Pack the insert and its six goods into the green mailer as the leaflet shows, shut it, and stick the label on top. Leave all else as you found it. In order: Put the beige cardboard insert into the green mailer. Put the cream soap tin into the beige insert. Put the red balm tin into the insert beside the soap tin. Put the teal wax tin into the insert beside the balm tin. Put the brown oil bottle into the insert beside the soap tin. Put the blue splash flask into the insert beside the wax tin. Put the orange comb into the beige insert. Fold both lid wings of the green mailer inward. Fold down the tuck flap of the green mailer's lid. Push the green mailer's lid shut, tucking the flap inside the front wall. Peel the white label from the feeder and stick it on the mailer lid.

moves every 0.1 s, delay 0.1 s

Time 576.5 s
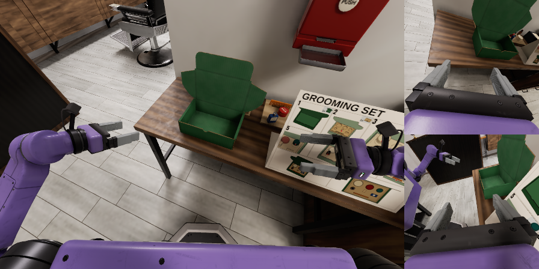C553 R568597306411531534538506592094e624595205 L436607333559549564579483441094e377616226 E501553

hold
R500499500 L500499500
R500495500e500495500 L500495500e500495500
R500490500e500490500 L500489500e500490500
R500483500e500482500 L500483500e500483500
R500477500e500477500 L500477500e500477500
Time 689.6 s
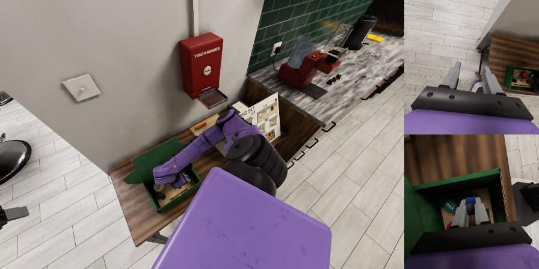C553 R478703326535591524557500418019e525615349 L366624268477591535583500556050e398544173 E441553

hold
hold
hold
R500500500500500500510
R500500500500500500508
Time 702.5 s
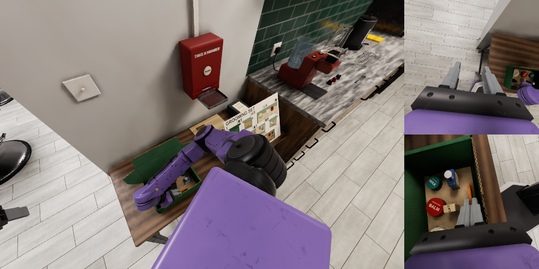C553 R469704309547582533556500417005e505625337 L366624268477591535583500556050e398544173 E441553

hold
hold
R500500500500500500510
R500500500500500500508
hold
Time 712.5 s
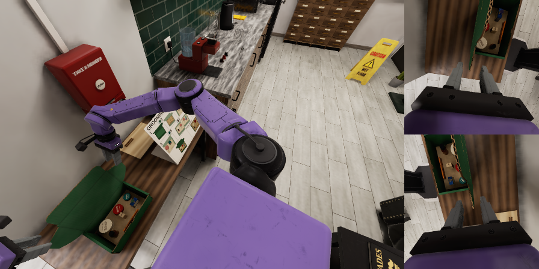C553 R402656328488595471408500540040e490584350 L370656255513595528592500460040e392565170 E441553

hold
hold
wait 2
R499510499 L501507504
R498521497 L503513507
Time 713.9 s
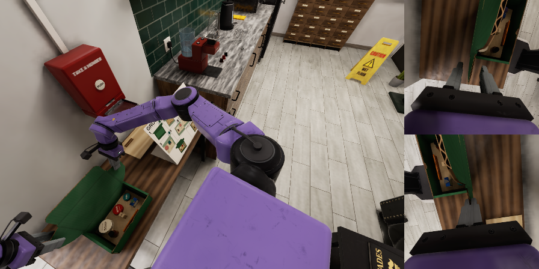C553 R400666326488595472408500539002e486589347 L371666259513595528592500460040e390571177 E441553

hold
hold
hold
hold
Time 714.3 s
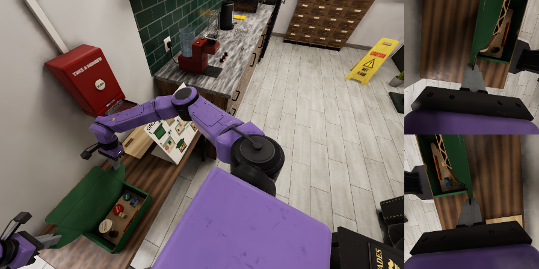C553 R400666326488595472408500539002e486589347 L371666259512595528592500460002e390571176 E441553

hold
R501504498500508500500 L502502500500492500500
R503504497500516500500 L504502499500484500500
R505504496500522500500e515506508 L507502498500478500500
R506504495500525500500 L508502498500475499500
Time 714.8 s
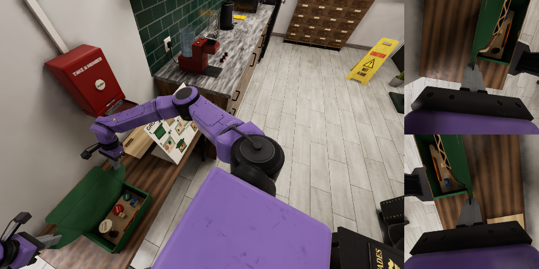C553 R400666326486595472411500545002e488589348 L371666259510595529594500466002e390570176 E441553

R505504495500526500500 L508502499500475499500e502485500
R505504494500526499500 L508502500500474499500e502485502
R504504494500526499500 L508502500500474499500
R504504494500526499500 L508502501499474499500
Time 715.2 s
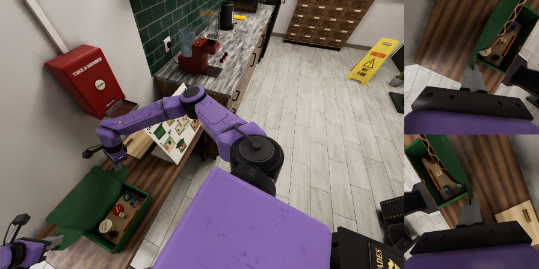C553 R402666325479595477426499567002e493590351 L373666258501595531600501492002e391566175 E441553

R504504493500526499500 L508502501499474499500
R504504493500526500500 L508502502499475499500
R505504492500526502500 L509502501500475500500
R506505491501526503500 L511503501501475502500
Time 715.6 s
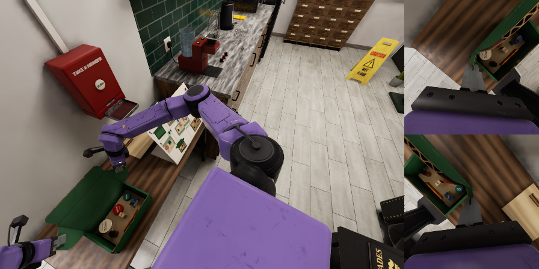C553 R404666323473595484447500585002e496590353 L376666258493595531598501521002e391562177 E441553

R507505490501525505500 L512503501502475504500
R507506490501525506500 L513504501503475504500
R507506490501525506500 L513504501504475504500
R506506490500525506500 L513504502504475504500
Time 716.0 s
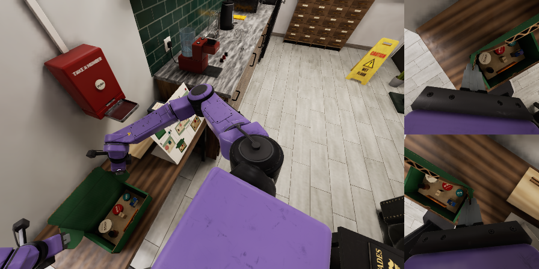C553 R406666320465594494472496596002e500590354 L379667259480593530589504546002e392559179 E441553

R506506490500525507500 L512505502504475504500
R506507490499525507500 L512505503504476503500
R505507490499525507500 L511505503505476503500
R505507491498524507500 L511505503505476503500
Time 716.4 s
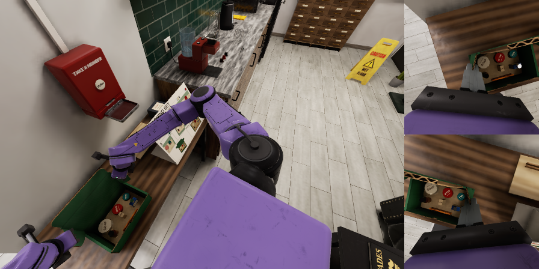C553 R408667317457590505499494600002e501593354 L383667259467590528573506568002e391562182 E441553

R504507491498524507500e498515495 L510505504506476503500
R504507491498524507500e496515494 L510505504506476502500
R503507491497525507500e493516492 L510505504507476502500
R503507491497524507500e493515492 L509505504507476502500
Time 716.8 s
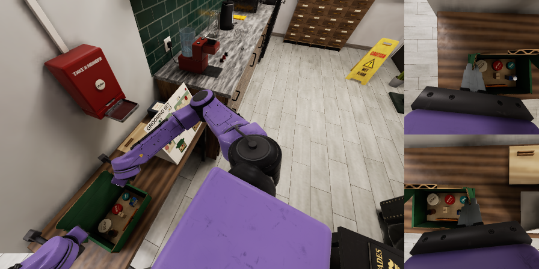C553 R409668314453587514522496597002e501597353 L386668260456586525555504583002e391566187 E441553

R503507491496523508500 L509505504508477502500
R504508492497521510500 L510506503509479504500
R508511492500515514500 L512510500509486509500
R513515493504509518500 L515513496510492514500
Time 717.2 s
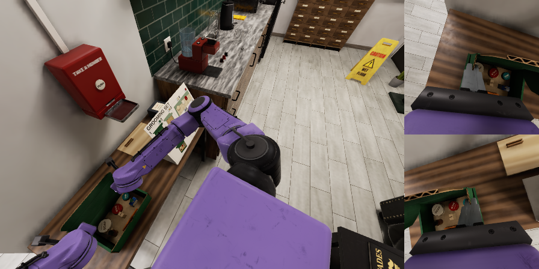C553 R411670311449582526549503587002e499601350 L389670262445581519529497596002e391571194 E441553

R516518493507504520500 L517516494510497518500
R517520493509501521500 L517518493509499520500
R516521494510500521500 L516520492509501521500
R515522495511499521500 L514521493508502522500
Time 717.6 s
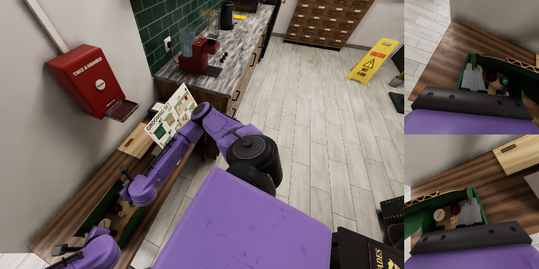C553 R414674309434567534554509584002e502607349 L393674260429567524524491597002e394576205 E441553

R514522496511498521500 L513521493507503522500
R513522497511497520523 L512521493506503522500
R510516498508498514500 L509515495504503516500
hold
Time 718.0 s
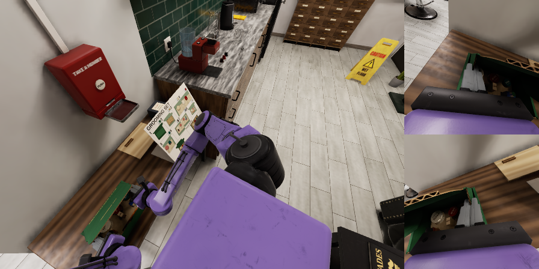C553 R418680307421548539550511586005e505615345 L397680258417548530528489595002e402586220 E441553

hold
hold
hold
R500500500
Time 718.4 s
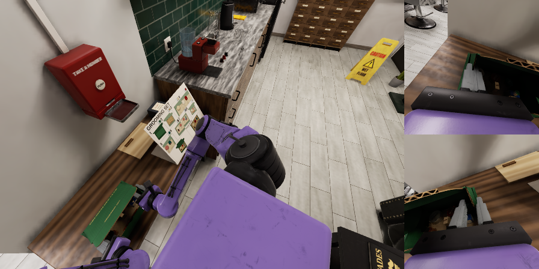C553 R420683307417538540547511587025e505617344 L399683258413538532531490595002e406590225 E441553

hold
hold
R511495494e508502502
R522490489501500500500
R529487486502498500500
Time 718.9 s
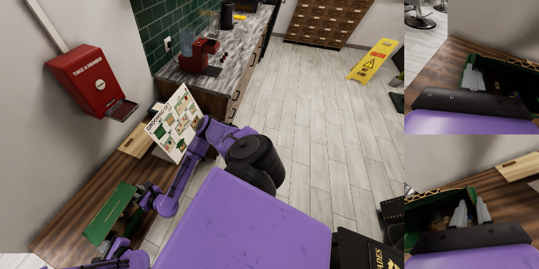C553 R421682306417538540547511587025e506617344 L399683257413537532531490595002e407590225 E441553

R528486486503496500500
R521488489507491499500
R515490490511487498520
R511492492515483497500
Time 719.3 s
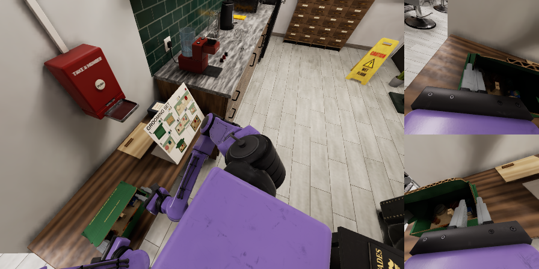C553 R430678302415537537543507590030e510617346 L399682258413537532531490595002e406590225 E441553

R509493492517481497500
R509493493517480497500
R509493493517480497500
R509493493517480497500
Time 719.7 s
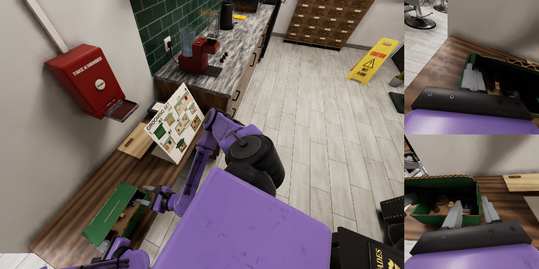C553 R433676300410534526524489597045e513613349 L399682257413537532531490595002e406590225 E441553

R510493493517480497500
R510493492517480497500e516483511
R510493493516480496500e515482510
R510493492516480496500
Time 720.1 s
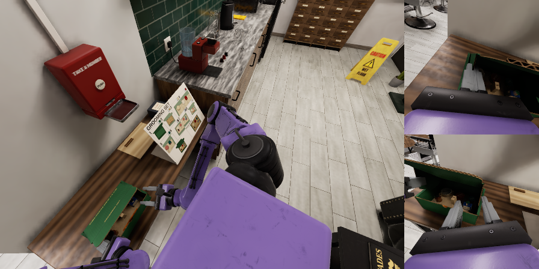C553 R436673297407534512502471596045e516607352 L399683257413537532531490595002e406590225 E441553

R509493493516480497500
R510494493517480497500
R509494494517480497500
R509494493517480497500
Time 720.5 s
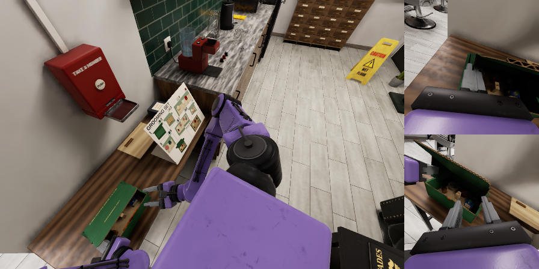C553 R439671295407536498481454587045e520601355 L399682257413537532531490595002e406590225 E441553

R508494494516480497500
R508494494516480496500
R507494494516480496500
R506493494517480496500
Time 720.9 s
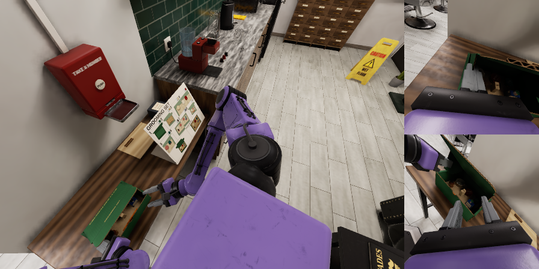C553 R442669293410541485461441571045e524595358 L399682257413537532531490595002e406590225 E441553

R506493495517480497500
R506490495515482498500
R505484495513483499500
R499470496512484501500
